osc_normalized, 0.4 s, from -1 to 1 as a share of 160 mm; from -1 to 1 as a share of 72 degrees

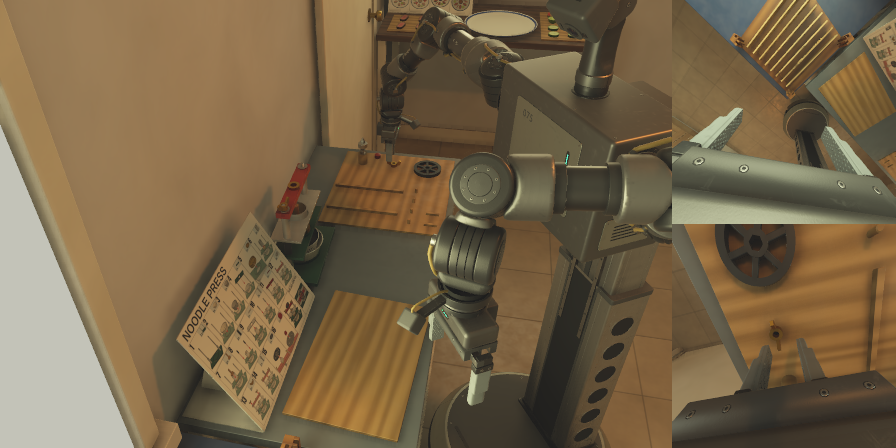R 133 -776 59, 0 0 -100, 53 85 1, 36. L 517 391 472, 0 0 -100, 0 -100 0, 110. Base. Camera 831 888 1168, -22 -76 -61, -95 31 -4

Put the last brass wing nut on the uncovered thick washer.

[-0.055, -0.014, -0.080, 0.000, 0.000, 0.000, 0.35, 0.000, 0.000, 0.000, 0.000, 0.000, 0.000, -1.00, 0.000, 0.000, 0.000]
